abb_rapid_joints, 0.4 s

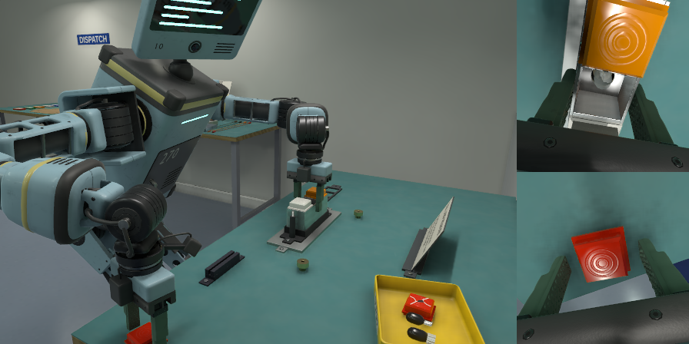R joints 127 100 -106 110 85 -81 -53, 347 -560 24, -2 -1 -100, 90 -44 -2, 70. L joints 117 5 -88 80 85 -91 -30, 520 -35 69, 1 0 -100, 97 -25 1, 50. Torso joints 337. Base. Camera 668 -997 442, -28 92 -28, 96 29 0
T_ROB_R: MoveAbsJ [126.6,99.6,-105.9,109.9,85.1,-81.1,-52.8], vmax, fine, tool0;
T_ROB_R: g_MoveTo 69.6;
T_ROB_L: MoveAbsJ [117.5,5.4,-87.8,80.4,85.0,-90.9,-29.7], vmax, fine, tool0;
T_ROB_L: g_MoveTo 50.5;
Set_torso [337.1];
Set_base [0.0,0.0,0.0];

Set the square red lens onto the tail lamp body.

T_ROB_R: MoveAbsJ [126.6,100.2,-105.7,110.5,84.6,-80.7,-52.6], vmax, fine, tool0;
T_ROB_R: g_MoveTo 39.7;
T_ROB_L: g_MoveTo 46.9;
Set_base [0.0,-0.1,0.0];
